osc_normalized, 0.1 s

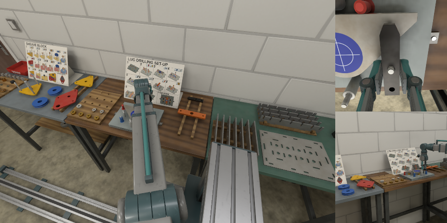R 293 -488 81, 0 0 -100, -100 -1 0, 24. Base. Camera -21 93 786, 20 -67 -72, -96 -29 0

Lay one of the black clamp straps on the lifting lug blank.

[0.000, 0.001, -0.015, 0.000, 0.000, 0.000, 0.70, 0.000, 0.000, 0.000]
